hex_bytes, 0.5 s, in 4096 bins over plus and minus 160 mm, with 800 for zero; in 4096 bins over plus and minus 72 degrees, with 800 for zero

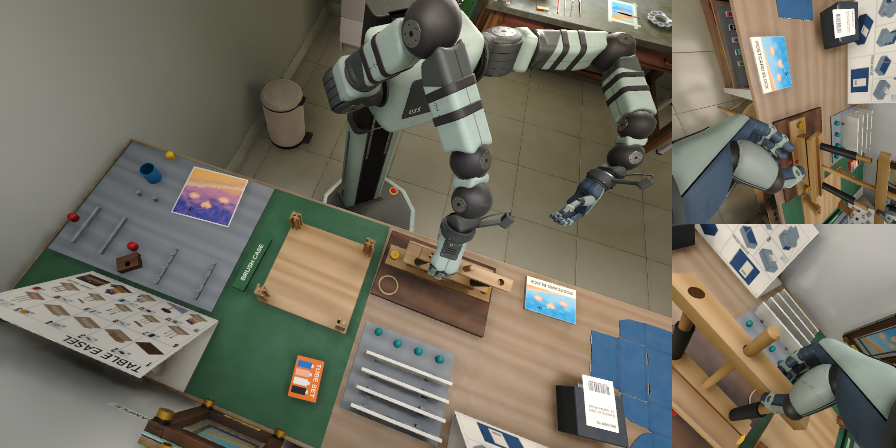R 271 696 228, 14 97 22, -30 25 -92, 22, tips 13 20 105, 17 55 105, 4 55 105, -10 54 102. L 607 719 361, -88 4 -47, -20 -93 30, 20, tips 12 -23 105, 18 -55 105, 3 -55 105, -10 -56 102. Base. Camera 962, 3 91 42, 100 -3 0

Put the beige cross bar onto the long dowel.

7F67FB8347FF7FF80FE8A800800800800800800800800800800800800800800800800800800C32800800800800800800800800800800800800800800800
